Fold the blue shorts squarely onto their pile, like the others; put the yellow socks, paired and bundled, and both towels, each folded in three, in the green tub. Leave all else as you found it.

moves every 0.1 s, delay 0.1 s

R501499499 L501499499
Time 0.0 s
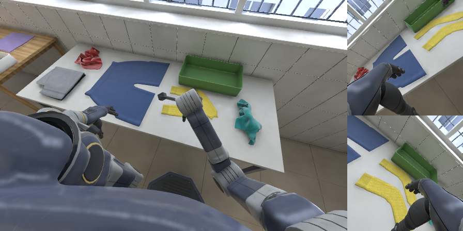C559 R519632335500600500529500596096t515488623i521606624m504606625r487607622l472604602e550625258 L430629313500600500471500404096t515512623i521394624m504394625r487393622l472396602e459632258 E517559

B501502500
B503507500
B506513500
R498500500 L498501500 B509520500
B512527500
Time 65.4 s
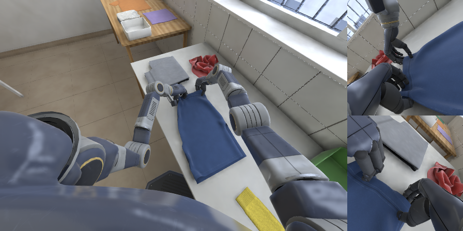C559 R545659387505599489456512589023t515526625i521565625m504562625r487563622l473564609e559587296 L514658373519597514422524443027t515478624i521434625m504437626r488438622l472437609e466629280 E517559

Ri500495500m500494500r500494500l500496500 L500506499504500494500t500496501i500505500m500506500r500506500l500505500
Rt500502500i500495500m500494500r500494500l500496500 L499506498504500493500t500496501i500505500m500505500r500506500l500505500
Ri500495500m500494500r500494500l500496500 L500506498504500494500t500497501i500505500m500505500r500506500l500505500
R501503498i500494499m500493499r500494500l500496500 L501507498504500495500t500496500i500505500m500506500r500506499l500505500
Ri500494500m500493499r500494499l500496500 Lt500496500i500505500m500506500r500506499l500505500
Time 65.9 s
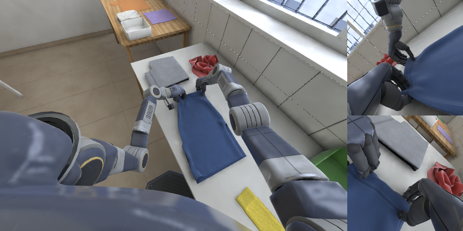C559 R546659387505599489456512589015t515526625i521558626m504555626r487553622l472557609e559587296 L514658373529593521425536444011t515470624i521442625m504446626r487448622l472445609e464630276 E517559

Ri500494500m500493499r500494499l500496500 L501506499t500496501i500505500m500506500l501505500
Ri500494500m500494499l500496500 Lt500497501i500506500m500506499r500503500l501504500
Ri500493498l500495500 Lt500496501i500506500
Rt501512498m500496498 Lt499500500i500507498m500503498
Rt502525493i499489495m501493496 Lt501486496i499509497m501507497
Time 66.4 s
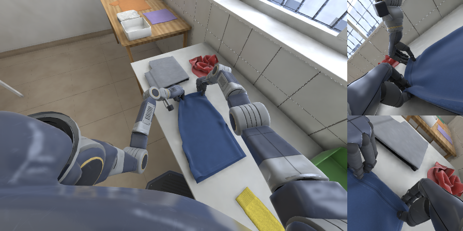C559 R545659387505599489456512589010t515525625i521551626m504549626r487547621l472550609e559587296 L514659373530593523426538445001t515466625i521448626m504450627r487453622l473451609e464630275 E517559

Rt504535487i498484493m501490494 Lt502474490i498514494m501510495
Rt504537485i497482492m501490494 Lt504464483i498518491m501513493
Rm502490494 Lt504465484i498519491
Ri499480491m503490495
Rt503533486
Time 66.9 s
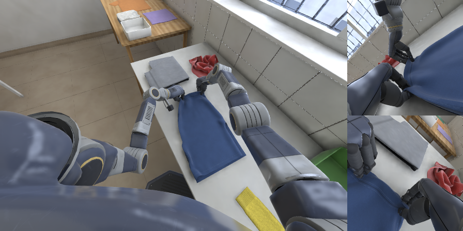C559 R546659387505599489456512589002t516533624i522551626m502547625r487547621l472549609e559587296 L514659373530593523426538445000t516464625i521449626m508450627r487453622l473451609e463630275 E517559

hold
Rt503534485i497479490 Lt503467484
L501504498
R501499497501500500500 L501499498
R501493496502500501500 L502493497499501501500
R502485494503500502500 L503485497498500502500
R503477493504500502500 L503478496499500502500
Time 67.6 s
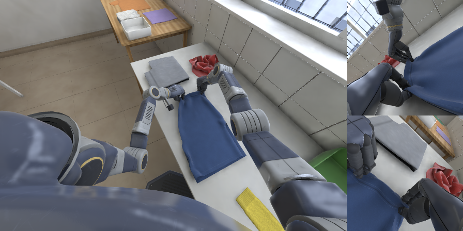C559 R546657386504599491456510589001t516534624i522552626m502548626r487547621l472549609e561592292 L515657372529593522425536445000t516464625i521449626m508450627r487453622l473451609e463630274 E517559

R504475491504500502500e515517487 L503476494499500502500
R503476490505500503500e515515487 L503476494499500503500
R504478490505500503500 L504477493500500504500
R505479489506500503500 L505478491501500504500
R505479487506500503500 L506479488500500504500
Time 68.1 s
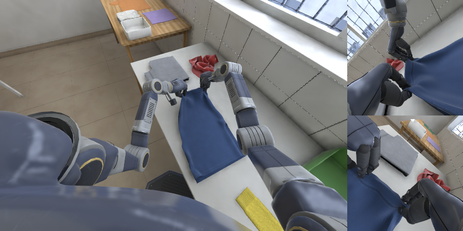C559 R547644382500600501456499590001t516534624i522552626m502548626r487547621l472549609e569603284 L516645369524595521423531444000t516464625i521449626m508450627r487453622l473451609e464630276 E517559

R506479486506500503500 L507479487500500504500
R507480486506500503500 L506479487501500504500
R506481486505500503500 L506480487501500503500
R506481486504499503500 L507481486502500502500
R507482485504500503500 L507482485503500502500
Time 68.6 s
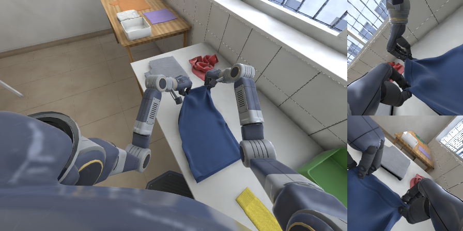C559 R550634376495599512456487589000t516535624i522552626m502548626r487547621l472549609e572612275 L519634363517596522421527445000t516464625i521449626m508450627r487453622l473451609e466629276 E517559

R507483484504500502500 L507482484503500502500
R508483483504500502500 L508483483503500502500
R508483483504500502500 L508483483503500501500
R508485483504500502500 L508485484503500501500
R506489486503499502500 L506488487503500501500
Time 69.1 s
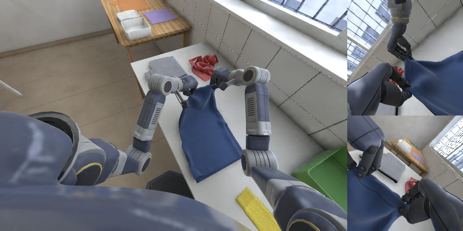C559 R555624367491597521457477587000t516535624i522553626m502548626r487547621l472549609e574617268 L523624354514595528421528446000t516464625i521449626m508450627r487453622l473451609e466630274 E517559

R504493491502499501500 L504492490502500501500
R502496495
hold
hold
hold
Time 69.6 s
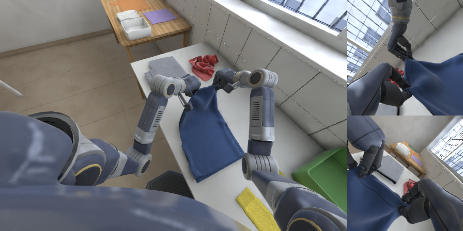C559 R556622364489597523457475587000t516535624i522553626m502548626r487547621l472549609e575619265 L525622351513594530420528447000t516464625i521449626m508450627r487453622l473451609e466630274 E517559

hold
hold
R499499500
L500499499
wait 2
R502492493504500503500 L503492491504500502500
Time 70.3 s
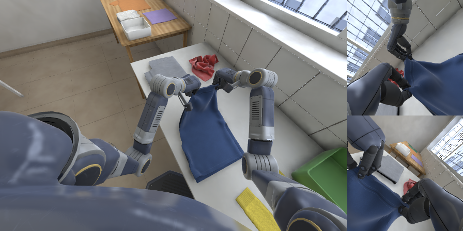C559 R556622364489597523457475587000t516535624i522553626m502548626r487547621l472549609e575619265 L525622351513594530420528447000t516464625i521449626m508450627r487453622l473451609e466630274 E517559

R506485487508500505500 L506485484509500504500
R508482485510500505500 L507482481511500505500
R507483486509500505500 L507484482510500505500
R503490492505500503500 L504490490
R501497498 L501496497501500501500
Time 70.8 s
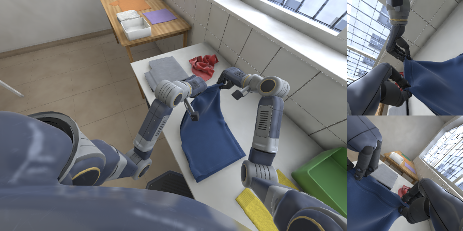C559 R559614359482591536460459582000t516536624i522553626m502548626r487547621l472549609e574623259 L528614345507589544418530451000t516464625i521449626m508450627r487453622l473451609e466631272 E517559

hold
hold
hold
B498498500
B490491500
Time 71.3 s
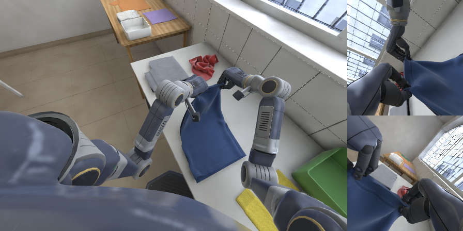C559 R559614359482591536460459582000t516536624i522553626m502548626r487547621l472549609e574623258 L528614344506589544418530451000t516464625i521449626m508450627r487453622l473451609e466630272 E517559

R500499498 B480481500
B471472500
B464465500
B459460500
B457458500
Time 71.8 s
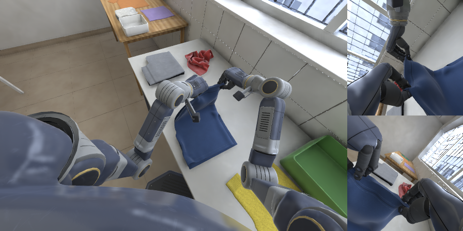C559 R559614359482591536460459582000t516536624i522553626m502548626r487547621l472549609e573623261 L528614344507589544418530452000t516464625i521449626m508450627r487453622l473451609e465630274 E517559

B458460500
B463464500
B469470500
B477478500
B487488500
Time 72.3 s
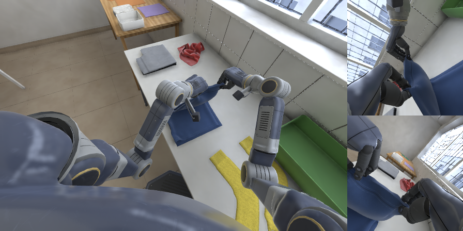C559 R559614360481591536460459582000t516536624i522553626m502548626r487547621l472549609e572623261 L528614345506589545418530451000t516464625i521449626m508450627r487453622l473451609e465630275 E517559

hold
hold
hold
L500499498
hold
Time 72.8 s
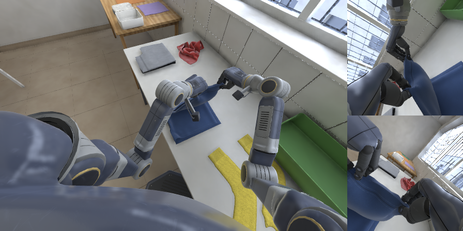C559 R559615359482591536460460582000t516536624i522553626m502548626r487547621l472549609e574623258 L528614345506590544418530451000t516464625i521449626m508450627r487453622l473451609e467630271 E517559

hold
hold
hold
hold
hold
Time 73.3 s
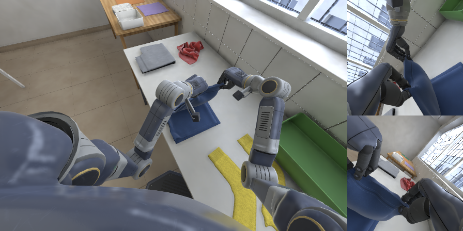C559 R559614359482591536460459582000t516536624i522553626m502548626r487547621l472549609e574623258 L528614345506589544418530451000t516464625i521449626m508450627r487453622l473451609e466630271 E517559

hold
hold
hold
R501503495502500501500 L501503494501500501500
R504507489504500502500 L504507489503500502500
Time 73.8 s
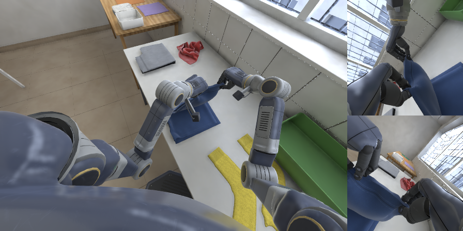C559 R559614359481591537460459582000t516536624i522553626m502548626r487547621l472549609e574623258 L528614344506589545418530451000t516464625i521449626m508450627r487453622l473451609e466630272 E517559

R506512483506500503500 L506512483505500502500
R508515480508500504500 L507516480506500503500
R508517480509500504500 L508517479507500503500
R508518481509500504500 L508517479507500503500
R507519482508500504500 L507519480507500503500
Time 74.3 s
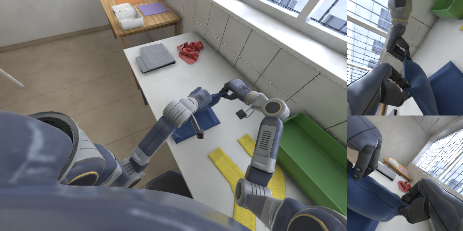C559 R563622351476584549463446575000t516536624i522553626m502548626r487547621l472549609e568629245 L532622336502584554416531455000t516464625i521449626m508450627r487453622l473451609e459632263 E517559

R508520482508500504500 L507520481507500503500
R508520483508500504500 L508520482506500503500
R507521484508499504500 L508520483506500503500
R507522484508500504500 L508521483506500503500
R507522485507500504500 L508522483506500503500
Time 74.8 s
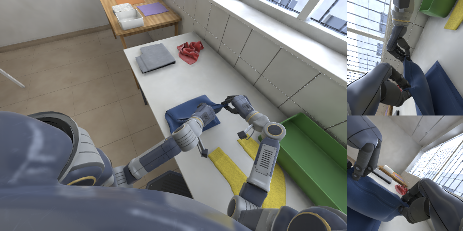C559 R567633342470573561468432566000t516536624i522553626m502548626r487547621l472549609e560632231 L536633326497577564415531458000t516463625i521448626m508450627r487453622l473451609e451632256 E517559

R506523486507500503500 L507522484506500503500
R505524486507499503500 L506523486506500503500
R505524487507499503500 L505524487506500503500
R505523489507500503500 L505524488506500503500
R504519491506500503500 L504519491505500502500
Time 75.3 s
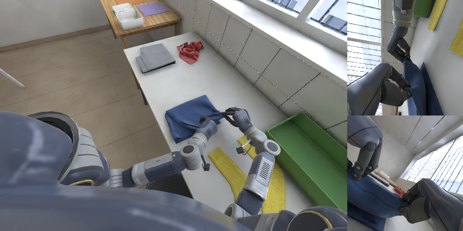C559 R570646335465562570472421555000t516537624i522553626m502548626r487547621l472549609e554633225 L540646319492569572413530462000t516463625i521448626m508450627r487453622l473451609e446632254 E517559

R502513494504500502500 L502513493504501502500
R501507497 L501506496
L500502499501500500500
hold
hold
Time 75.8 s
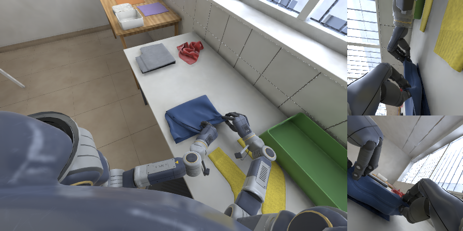C559 R571651333464557574475418551000t516537624i522553626m502548626r487547621l472549609e554633224 L541651317491565576412530464000t516463625i521448626m508450627r487453622l473451609e446632254 E517559

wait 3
L498500500
hold
hold
L500499500
hold
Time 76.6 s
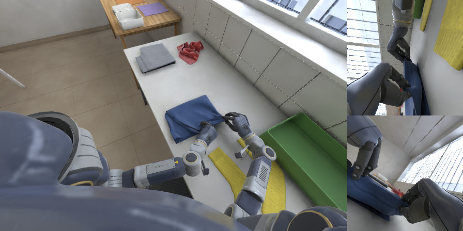C559 R571651333464558573474418552000t516537624i522553626m502548626r487547621l472549609e554633224 L541651317491565576412530464000t516463625i521448626m508450627r487453622l473451609e445632253 E517559

hold
Rt503528487i497479490m503491494r500501501l500501500 Lt503469485i498519491m497512493r500499500l499499500
Rt501514494i498492496m501503498r500509501l498508502 L499499499t501483493i499506497m496501497r499492501l498492501
R499499500t499491501i499512500m500518500r498524501l498521502 Lt499506499i500486500m497486499r499480502l498479502
Rt499478502i499522499m499528500r499526501l500527500 Lt499520500i500477499m499477500r500474501l500473500
